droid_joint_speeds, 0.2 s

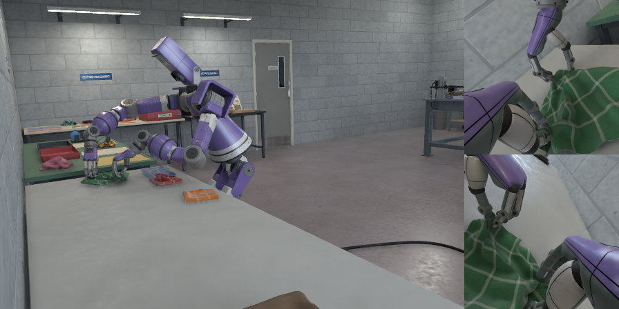R joints 115 23 -116 58 -42 40 121, 628 -68 845, 0 0 -100, 34 94 0, 37, tips 15 21 124, 21 73 125, 4 72 125, -12 73 121. L joints 57 25 -48 114 9 -78 43, 524 38 844, 16 -3 -99, -96 20 -17, 0, tips 16 -43 123, 22 -55 125, 4 -52 124, -13 -49 122. Torso joints 413. Base. Camera 905 1916 1257, -47 -86 -18, -87 48 -5

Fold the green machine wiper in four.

[0.09, 0.13, 0.01, 0.19, 0.01, -0.07, 0.08, 0.60, 0.000, -0.005, 0.000, 0.000, 0.005, 0.000, 0.000, 0.005, 0.000, 0.003, 0.006, 0.001, 0.01, 0.00, 0.00, 0.01, 0.00, -0.02, 0.00, 1.00, 0.000, 0.000, 0.000, 0.000, 0.000, 0.000, 0.000, 0.000, 0.000, 0.000, 0.000, 0.000, 0.000, 0.000, 0.000, 0.00]
